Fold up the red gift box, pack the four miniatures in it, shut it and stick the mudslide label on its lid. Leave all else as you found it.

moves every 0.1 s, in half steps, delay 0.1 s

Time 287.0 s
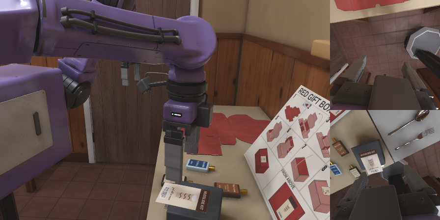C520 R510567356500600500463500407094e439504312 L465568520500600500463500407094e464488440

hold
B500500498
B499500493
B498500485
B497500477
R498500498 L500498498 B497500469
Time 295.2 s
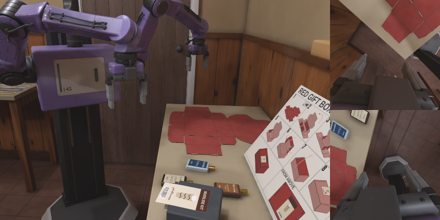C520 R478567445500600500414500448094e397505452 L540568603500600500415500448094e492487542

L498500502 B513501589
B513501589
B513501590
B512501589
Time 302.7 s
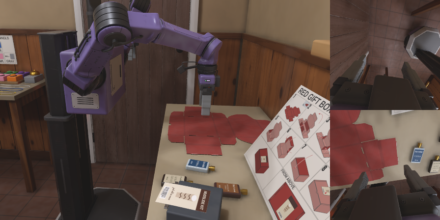C520 R536579468500600500494500400094e466506425 L446568681500600499492499400094e468488605

L534524477485512508500e507502505
L541528470480516511500e507504505
L548534463476518513500e511506508
L553536455471522516500e511510510
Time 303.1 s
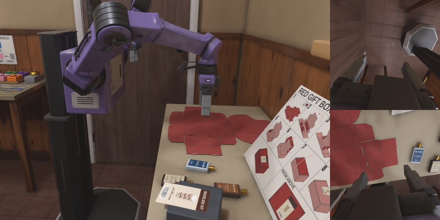C520 R536579468500600500494500400094e466506425 L451572677495599490486490402094e470488606

L558540448469524520500e513510510
L561540440467528521500e515512510
L562540434466532525500e517512509
L563540429466536527500e519512509
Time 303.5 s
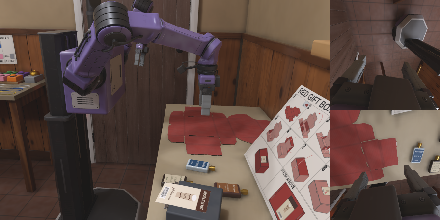C520 R536579468500600500494500400094e466506425 L459578670484596477476474406094e472490607

L562538422467540531500e519514509
L561534418466544535500e519514509
L559530416470548538500e519516509
L559524416472552538500e521516507
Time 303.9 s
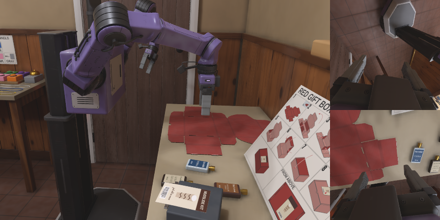C520 R536579468500600500494500400094e466506425 L470585657459584465463450422094e476492608

L561520416476556539500e521516507
L561514418480560538500e521516507
L564508421487564536500e521516505
L568504423493568533500e520516503
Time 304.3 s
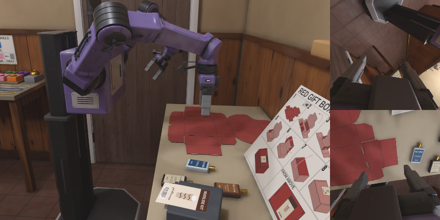C520 R536579468500600500494500400094e466506425 L479588645435570470456434440094e478494609

L574500422498570528500e520518503
L579498421503572523500e520518503
L585496420510574516500e520518503
L589494416515574506500e521520505
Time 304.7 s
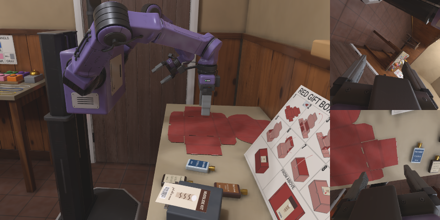C520 R536579468500600500494500400094e466506425 L490588633418557498449424460094e482497609

L594494411519570495500e521522507
L597490403519566483500e521522507
L600486396518562472500e521524509
L602478388518558462500e521524509
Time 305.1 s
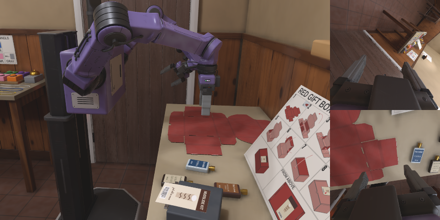C520 R536579468500600500494500400094e466506425 L504587619423554535437426476094e485501610

L600468381513552451500e519524511
L599456379509544441500e516522513
L597442377502538434500e514522514
L591428378497530427500e514522516
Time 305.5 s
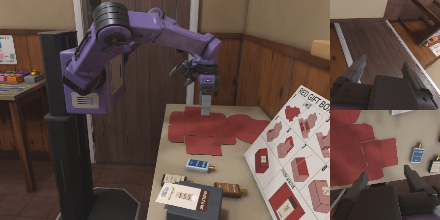C520 R536579468500600500494500400094e466506425 L522582599457566561414449495094e489505611

L582418381491518424500e513526518
L571418387483504421500e517532523
L560430398473484421500e520542529
L545452412463462424500e523554536
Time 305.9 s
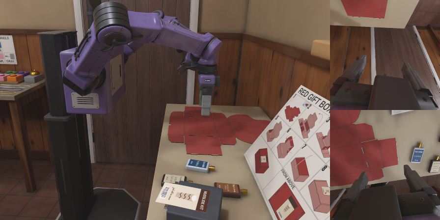C520 R536579468500600500494500400094e466506425 L536569580494579560401488505094e491509614

L531480430455440433500e524564540
L520506448451424446500e524572544
L512524461449416460500e522576544
L506534473452412471500e516576545
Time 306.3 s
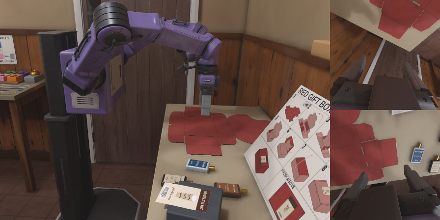C520 R536579468500600500494500400094e466506425 L541566569509591541406522473094e495520620

L503538480457412479500e513572538
L500538486462414484500e507568537
L499536490465418489500e503564535
L501534494469422493500e499558532
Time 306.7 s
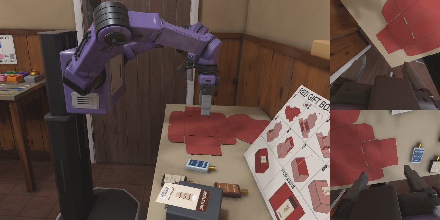C520 R536579468500600500494500400094e466506425 L541571565506597522433520428094e497531626

L500530498472428496500e498552528
L502526500476434498500e496548526
L502522502480442501500e494542523
L502520502484450502500e495534518
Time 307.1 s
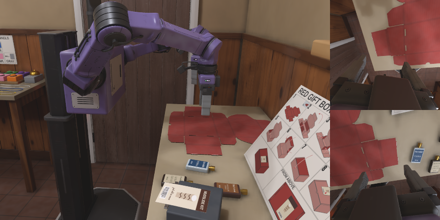C520 R536579468500600500494500400094e466506425 L541576565502600509467509406094e496538630

L502516502488458502500e493528517
L502512502490468501500e494520513
L502508502492476501500e497514508
Le497508506
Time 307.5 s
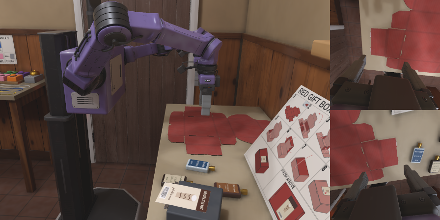C520 R536579468500600500494500400094e466506425 L542579565500600502489502401094e496542632

L500502500498492500500
hold
hold
hold
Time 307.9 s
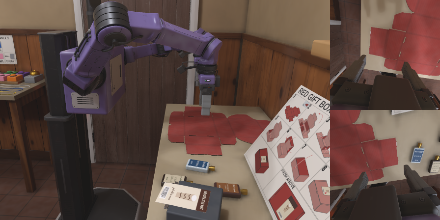C520 R536579468500600500494500400094e466506425 L542579565500600500494500400094e495542633

R532536501500500500460 L532536501500500500460
R566574502500500502460 L566574502500500500460e524548473
R595608502500500502460e589556540 L595608502500500502460e532566460
R609622502500500502460e596572547 L609622502500500502460e533574452
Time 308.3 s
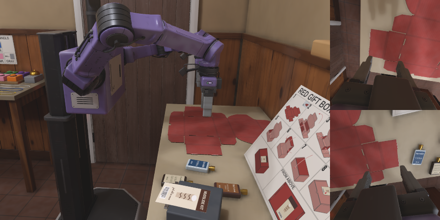C520 R541585468500600500494500400052e474510428 L547585565500600500494500400051e498547630

R611624502500500500460e593584552 L609624502500500500461e531572444
R601616501500502498478e585586555 L601614501e529564440
R573584501e559566541 L573584501
R542550500 L542550502
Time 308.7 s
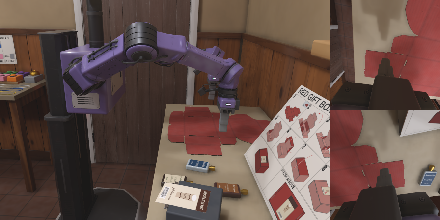C520 R558604468498600500494500400000e488523436 L564604565499600500494500400000e503558621

hold
hold
hold
hold
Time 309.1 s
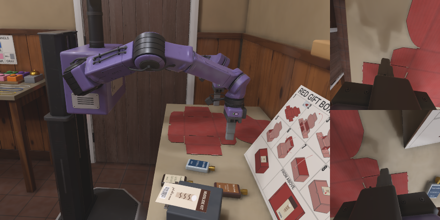C520 R562608468499600500493500400000e489525438 L567608566499600500494500400000e503559619

hold
hold
R500498500
R502498500
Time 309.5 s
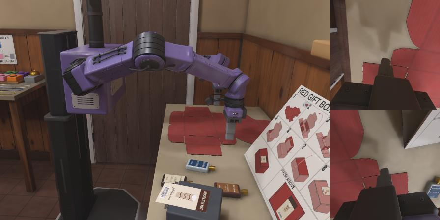C520 R562608468499600500493500400000e489525437 L567608566500600500494500400000e503559619

R502500500
hold
hold
hold
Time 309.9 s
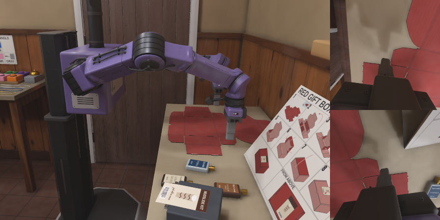C520 R562608468500600500493500400000e489525438 L567608566500600500494500400000e503559620

R498524502500498500500 L501524496
R497548504 L501548494
R497562506 L499562492
R499556506 L499558494
R501536504 L499538496
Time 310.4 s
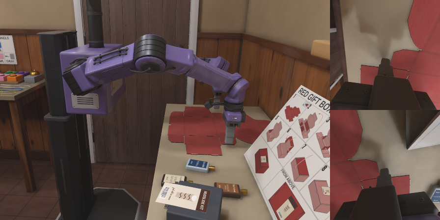C520 R562615469499600500494500400000e491528439 L567615565499600500494500400000e503562619

hold
hold
R500512502500498500500
hold
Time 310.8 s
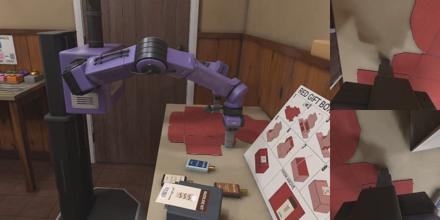C520 R562617469500600500494500400000e491529439 L567617565500600500494500400000e503562619

hold
hold
R499510506 L499508496e498512498
R501510510 L499508492
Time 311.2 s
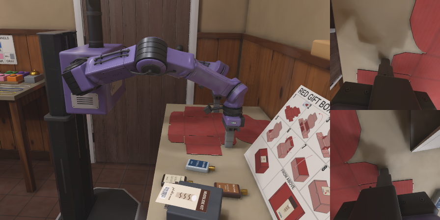C520 R562617469500600500495500400000e491528439 L567617565500600500494500400000e503563618

R500508516 L498508484
R501508522 L497506477
R501498522e503502505 L499498480498500500500
R502488516504502501500 L500488484496500499500
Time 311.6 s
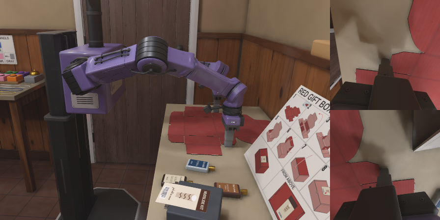C520 R562617471500600499495499400000e492528440 L567617563500600501494501400000e504563617

R500478512514502500500 L502476488486500500500
R500466514525502498500 L498464484476500500500
R499458522531500498500 L495458477469500502500
R500456528531500498500 L494456471469500502500
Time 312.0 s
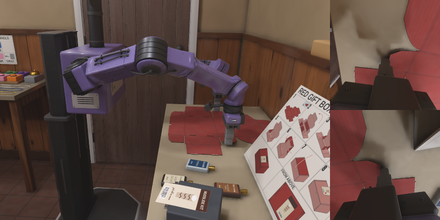C520 R562613472501600507494507400000e490528436 L567613562500600493495493400000e503562620

R502458541 L496458457e500500498
R502464555 L496462443486502502500
R503472575 L495470424494502501500
R505484592502498500500 L495486410
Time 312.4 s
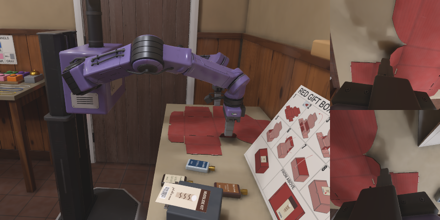C520 R562606478501599516494516401000e489526436 L566606555499599484494484401000e504561618

R509496592502498500500e521500548 L497496411
R507504592504500499500e523508548 L495504410496500499500e517502442
R503524587508500499500e524522540 L492522416492498499500e514520449
R503540577510500499500e521528533 L496540420490500501500
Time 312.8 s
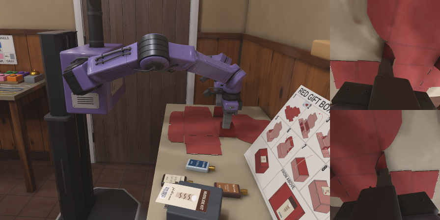C520 R563606491501599517495517402000e492526442 L566606543499599483494483402000e506560611

R503550561e520530529 L497550437
R501548547e517530523 L497548453
R500534528e510520516 L498534471
R500520514
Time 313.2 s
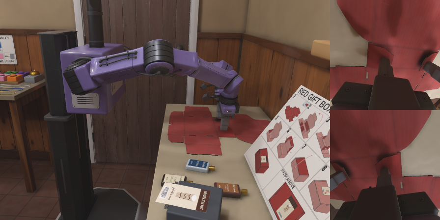C520 R563613501501598520495520402000e495530448 L566613533498598480494480402000e507564604

hold
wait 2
R501504504 L500504502
R501504506 L501502504
hold
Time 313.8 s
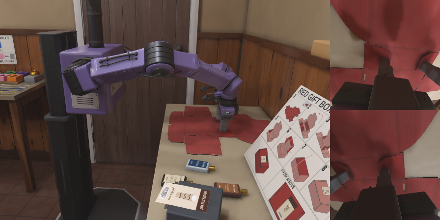C520 R563614502501598520495520402000e496532449 L565614532499598479494479402000e507565603

R502500502 L501500506
R500480486500500500500 L501480520
R499458465496500499500 L503456537504498499500
R497440439490500501500 L503440561510498498500
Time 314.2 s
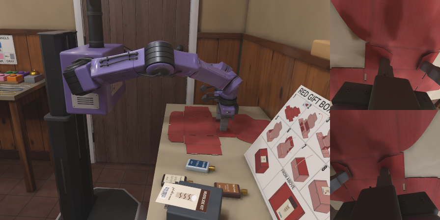C520 R564613501501598520495520402000e496532449 L566613534499598479494479402000e507565604

R494438418482500501500 L504440581518500499500
R493454400475500502500 L504454598524500500500e494462538
R488472389471500502500e476468470 L500472607528500500500e490474543
R459490395475500502500e465464450 L470490607526500500500e480486568
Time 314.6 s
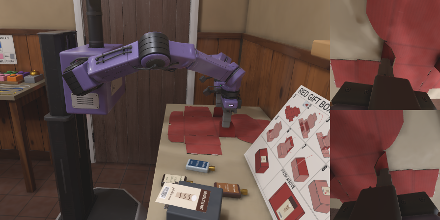C520 R563604487501600509495509401000e492524444 L566604548500600490494490401000e506558612

R421502407480500501500e449458434 L433504599520500499500e464494592
R384510436e435452424 L394510577512500500500e450498606
R360514459e426452424 L366516557e442502605
R350518478e423458430 L353518539e439502596
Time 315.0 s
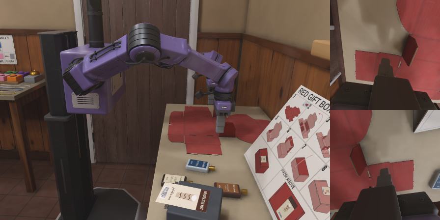C520 R551605475501600501495501400000e486519436 L556604561501600499494499400000e502557623

R346520485e423464436 L348520532e436502588
R346520489e422470442 L348520528e436500579
R352522492e427478447 L352524527e437502570
R379536496e453492465 L380538517
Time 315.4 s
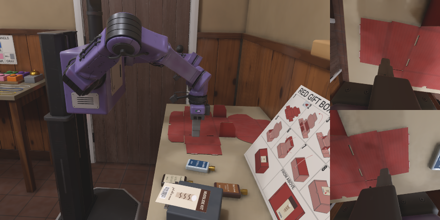C520 R527608472501600500495500400000e473512425 L533607566501600499494499400000e492558638

R417550500e483504481 L416552508
R455546503e503508496 L455546501
Re508506501 L482530499
hold
